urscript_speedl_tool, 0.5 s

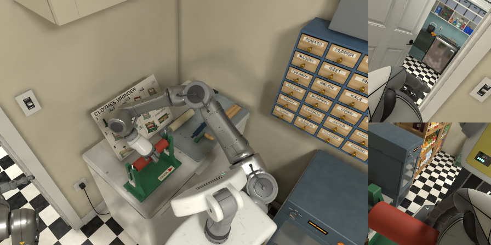R -146 941 682, 5 97 24, 76 12 -64, 38, tips 14 25 134, 26 79 135, 7 79 135, -11 47 61. L -567 749 454, 15 44 89, 99 -7 -13, 104, tips 9 10 133, 25 -112 135, 6 -113 135, -11 -113 131. Base. Camera 1124, 1 73 68, 100 -1 0

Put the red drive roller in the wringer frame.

speedl(in_tool([-0.025, 0.013, 0.110, 0.00, 0.00, 0.00]), a=5) # right
rq_move(198) # right
set_thumb([-0.002, 0.000, 0.000]) # right
set_index([0.000, 0.000, 0.000]) # right
set_middle([0.000, 0.000, 0.000]) # right
set_ring([0.000, 0.000, 0.000]) # right
speedl(in_tool([0.000, 0.000, 0.000, 0.00, 0.00, 0.00]), a=5) # left
rq_move(0) # left
set_thumb([0.000, 0.000, 0.000]) # left
set_index([0.000, 0.000, 0.000]) # left
set_middle([0.000, 0.000, 0.000]) # left
set_ring([0.000, 0.000, 0.000]) # left
set_base([0.000, 0.000, 0.000])
